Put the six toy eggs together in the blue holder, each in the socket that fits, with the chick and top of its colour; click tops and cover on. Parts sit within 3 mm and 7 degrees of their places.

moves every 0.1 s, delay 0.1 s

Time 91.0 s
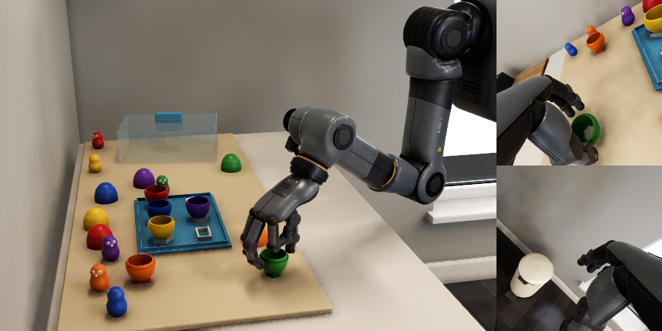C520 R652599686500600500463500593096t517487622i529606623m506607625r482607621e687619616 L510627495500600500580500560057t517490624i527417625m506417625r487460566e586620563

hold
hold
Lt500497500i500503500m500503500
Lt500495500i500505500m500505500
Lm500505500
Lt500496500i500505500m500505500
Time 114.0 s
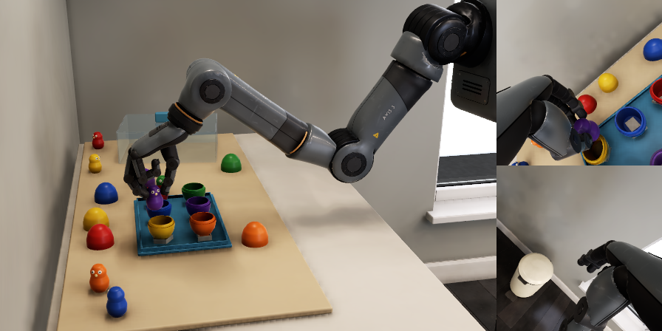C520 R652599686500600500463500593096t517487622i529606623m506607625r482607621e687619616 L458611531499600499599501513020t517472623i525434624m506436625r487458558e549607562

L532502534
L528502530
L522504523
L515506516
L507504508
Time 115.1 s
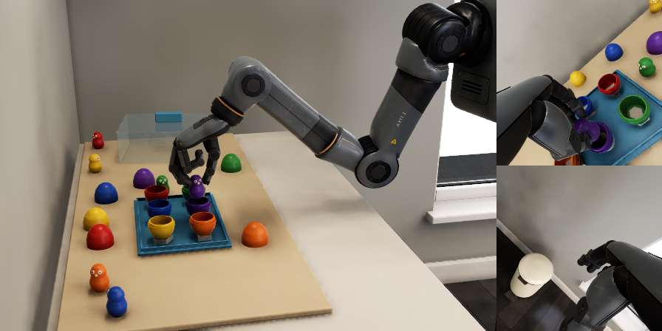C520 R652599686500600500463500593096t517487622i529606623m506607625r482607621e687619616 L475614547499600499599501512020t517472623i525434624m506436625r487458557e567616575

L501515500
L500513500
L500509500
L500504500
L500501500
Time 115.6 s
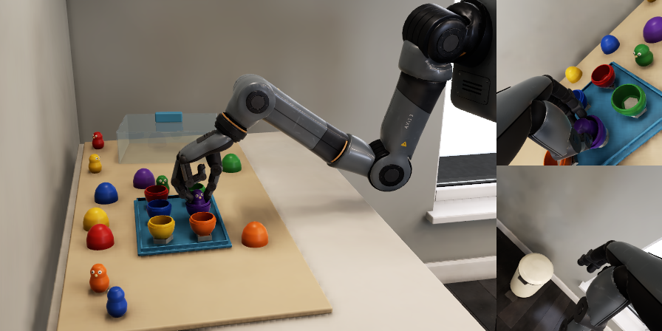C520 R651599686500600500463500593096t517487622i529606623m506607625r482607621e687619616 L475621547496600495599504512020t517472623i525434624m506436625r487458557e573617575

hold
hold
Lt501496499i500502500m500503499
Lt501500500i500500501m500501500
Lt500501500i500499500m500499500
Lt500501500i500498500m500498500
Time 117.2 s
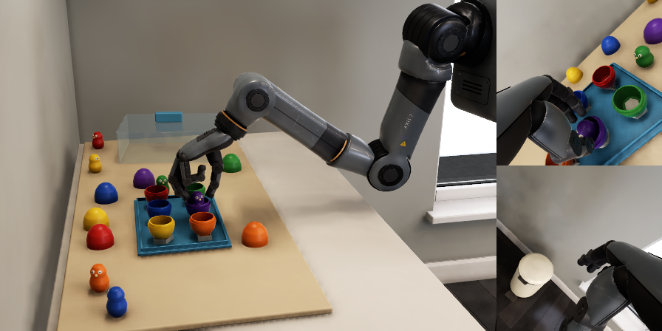C520 R652599686500600500463500593096t517487622i529606623m506607625r482607621e687619616 L475618547496600495599504512032t517477623i526429624m506428625r487459563e571617575

L490488466502497499500
L487493458502496499500
L486496454502495498500e475489479
L486497453502495498500
L486498453502496499500
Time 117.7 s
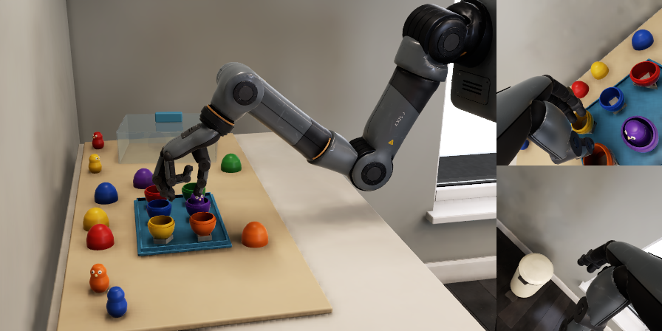C520 R652599686499600500463500593096t517487622i529606623m506607625r482607621e687619616 L469613529499600499598501518033t517478623i526429624m506428625r487460567e559613566

L486499453500496500500
L486499453499495501500
L486499453500495501500
L486499453500496501500
L486500453499496501500
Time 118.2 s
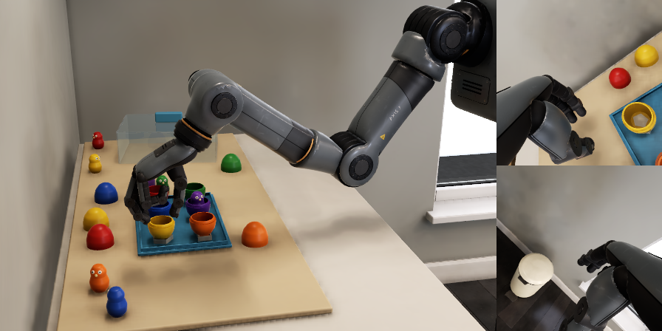C520 R652599686499600500463500593096t517487622i529606623m506607625r482607621e687619616 L461612503501600501597499526033t517478623i526429624m506428625r487460567e548605551

L486501453499495501500
L487501453499495501500
L488501456499496501500
L488501459499496500500
L490501465499496500500
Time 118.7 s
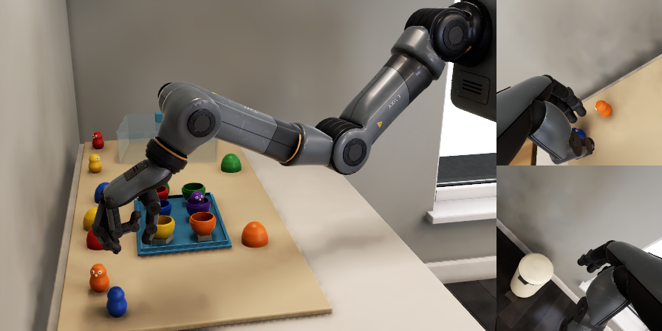C520 R652599686499600500463500593096t517487622i529606623m506607625r482607621e687619616 L453612478500600501594499533033t517478623i526429624m506428625r487460567e542592535

L493502473499497501500
L495502483
L498501492
hold
hold
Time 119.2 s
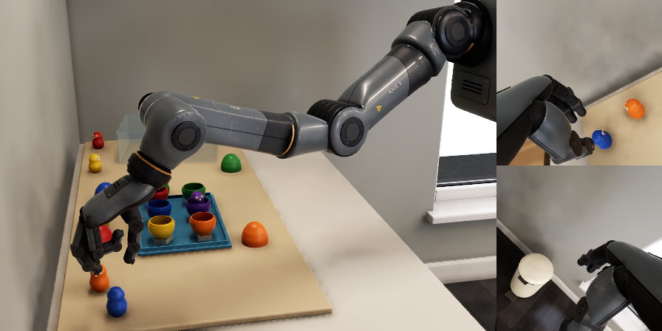C520 R652599686499600500463500593096t517487622i529606623m506607625r482607621e687619616 L449613465500600501593500537033t517478623i526429624m506428625r487460567e539582528

hold
L500511500
L500522500
L501526500
L501525500
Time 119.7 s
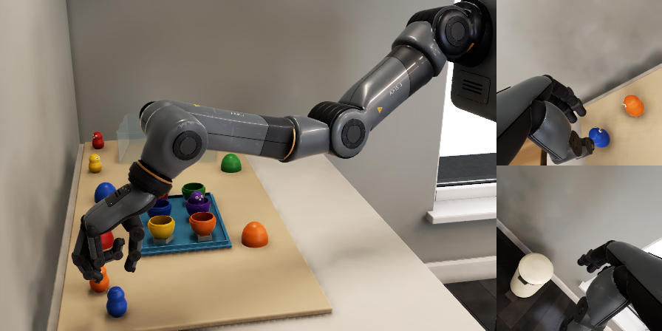C520 R652599686499600500463500593096t517487622i529606623m506607625r482607621e687619616 L449619465500600500593500537033t517478623i526429624m506428625r487460567e540584528

L500520500
L500513500
L501506500
L501502500
hold
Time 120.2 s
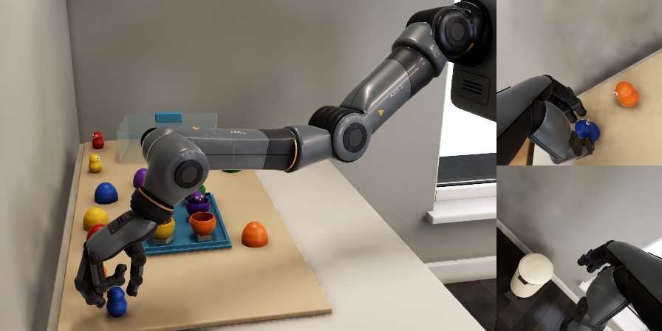C520 R652599686500600500463500593096t517487622i529606623m506607625r482607621e687619616 L449627465500600500593500537033t517478623i526429624m506428625r487460567e540586528

hold
Lt500498500i500502500m500503499
Lt500496500i500504500m500506499
Lt500496500m500505500
Lt500496500i500504500m500504500
Lt500497500i500504500m500504500
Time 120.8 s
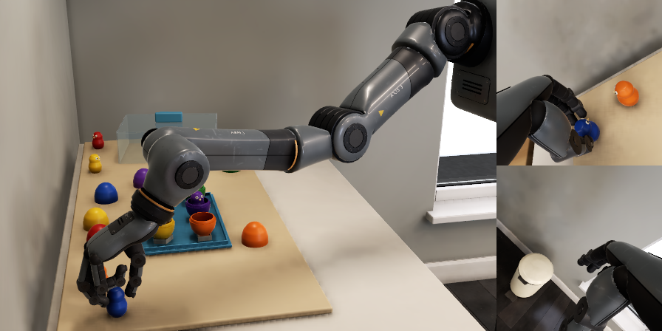C520 R652599686500600500463500593096t517487622i529606623m506607625r482607621e687619616 L449627465500600500593500537025t517475623i525432624m506433624r487460567e540586528

Lt500497500i500504500m500505500
Lt500501500i500505500
Lt500499500i500501500m500499500
Lt500495499i500501499m500500499r500500499
Lt501490498i500502499m500502499r500500497
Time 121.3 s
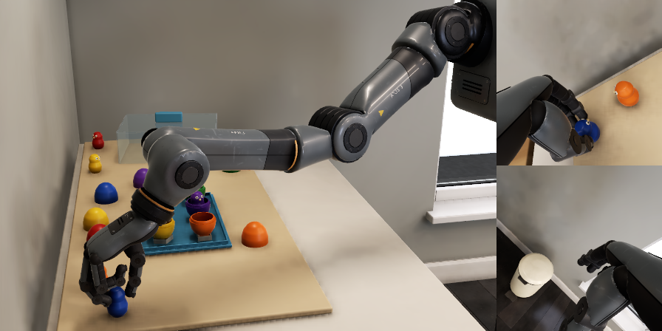C520 R652599686500600500463500593096t517487622i529606623m506607625r482607621e687619616 L449627465500600500593500537022t517475624i525436625m506437625r487460567e540586528

Lt501490498i500503499m500504499
L500498500i500505499r500500497
L500496500m500504498r500500497
L500488502m500505498r500500497
L500481507t501492498r500500497
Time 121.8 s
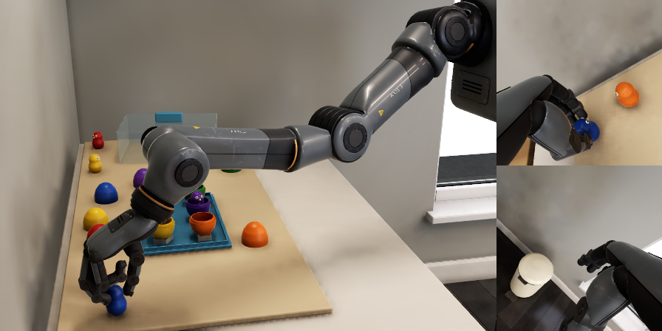C520 R652599686500600500463500593096t517487622i529606623m506607625r482607621e687619616 L449626465500600500593500537020t517472623i525435625m506437624r487460562e540585528

L501478519m500504499r500500497
L502480531e500517521
L503483541500501500500r500499498
L502485547500502500500
L503489550500502499500
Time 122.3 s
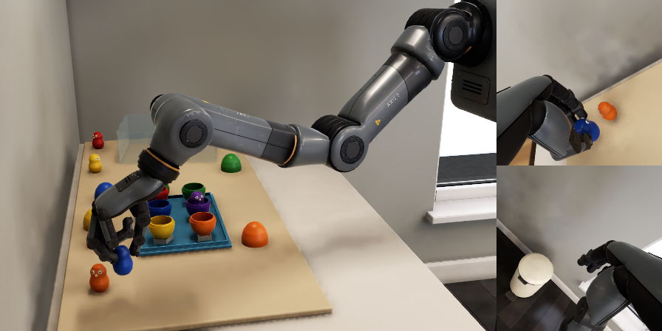C520 R652599686500600500463500593096t517487622i529606623m506607625r482607621e687619616 L451615481499600500593501536019t517472623i525435625m506437624r487459558e541593537

L503491551500502499500r500499499
L503493552501502499500
L503495552501502499500
R500500500 L503497552500502499500r500499499
L503498552500502500500
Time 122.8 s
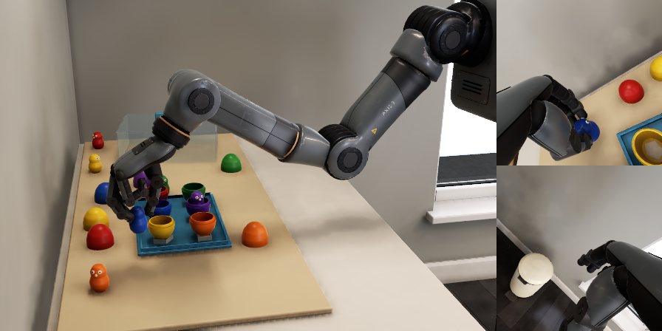C520 R652599686500600500463500593096t517487622i529606623m506607625r482607621e687619616 L453611508500600500594500533019t517472623i525435625m506437624r487458557e544602552

L504500552501502500500
L504501551501502499500
L503501548500502499500
L502502542500502500500
L502504532
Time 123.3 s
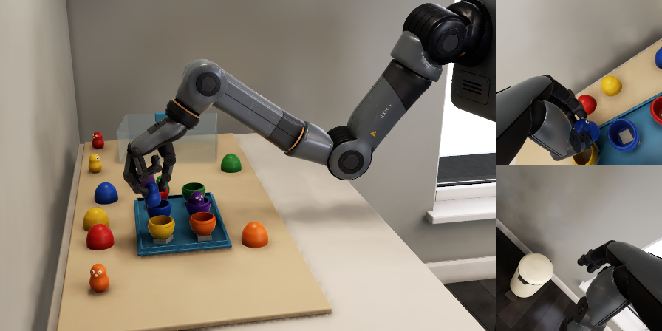C520 R652599686500600500463500593096t517487622i529606623m506607625r482607621e687619616 L455611536500600499595500530019t517472623i525435625m506437624r486457557e549608566

L502505521
L501504511
hold
hold
hold
L501505499499501501500
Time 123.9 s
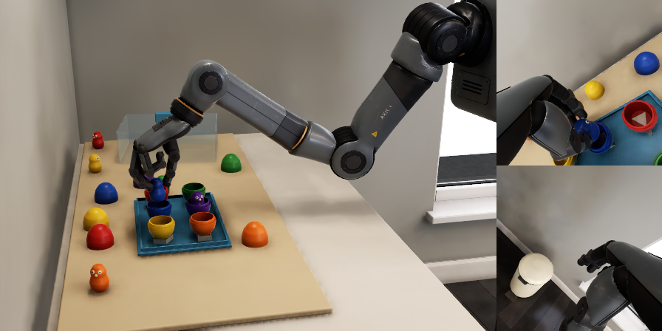C520 R652599686500600500463500593096t517487622i529606623m506607625r482607621e687619616 L455613544500600500596500530019t517472623i525435625m506437624r486457557e552609571

L502511499498501501500
L502514500499500501500
L501514500
L501512500
L500509500
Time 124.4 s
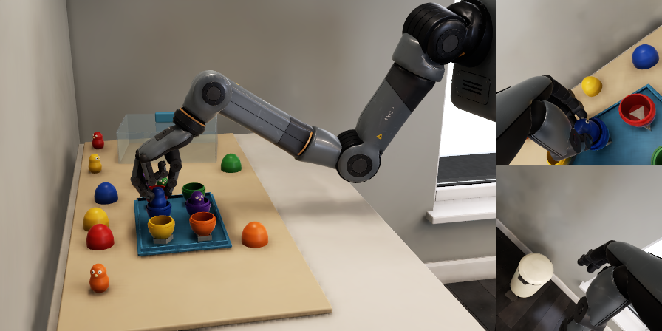C520 R652599686500600500463500593096t517487622i529606623m506607625r482607621e687619616 L456618543498600498596502529019t517472623i525435625m506437624r486457557e556611571

hold
L500501500
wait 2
Lt500496499i500503499m500502499
Lt500499500i500501500m500501500
Lt500501500i500499500m500499500
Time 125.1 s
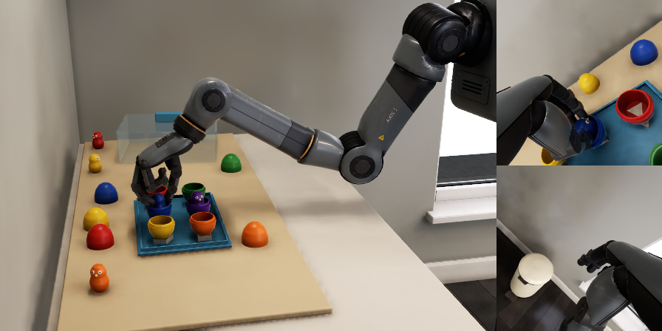C520 R652599686500600500463500593096t517487622i529606623m506607625r482607621e687619616 L456621543498600498596502529020t517472623i525435625m506437624r486457557e557612571

Lt500501500i500498500m500498500
Lt500502500i500497500m500497500
Lt500503500i500497500m500497500
Lt500504500i500495500m500493500r500501504
Lr500501505
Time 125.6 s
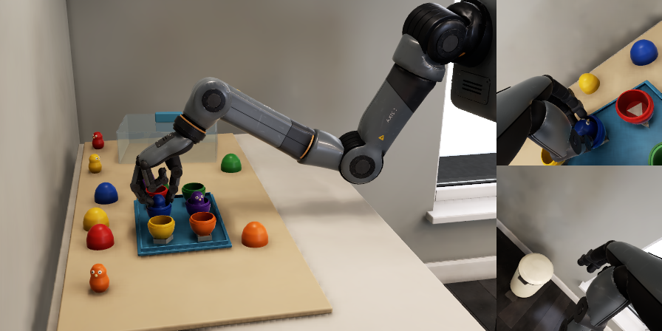C520 R652599686500600500463500593096t517487622i529606623m506607625r482607621e687619616 L456621543498600498596502529025t517475623i525432625m506434625r486457557e557612571

Lr500501505
Lr500501505
L500495500r500501505
L500486500
L498481493r500501503
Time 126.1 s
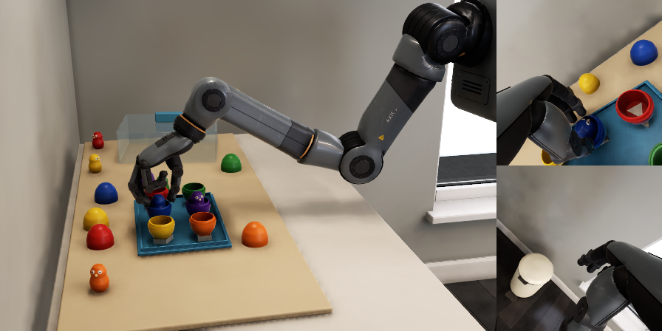C520 R652599686500600500463500593096t517487622i529606623m506607625r482607621e687619616 L456620543498600498596502529033t516478623i526428625m506428625r487459564e556612571

L495483480500500499500
L491488468501500499500
L488492459501500499500
L488496454501500499500
L488497453
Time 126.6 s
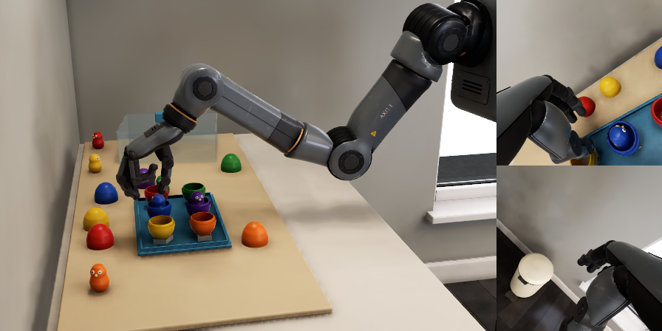C520 R652599686499600500463500593096t517487622i529606623m506607625r482607621e687619616 L452613531500600499596501529033t516478623i526428625m506428625r487460567e548607564

L488498454
L488499454
L487500454500499501500
L487500453
L489501456
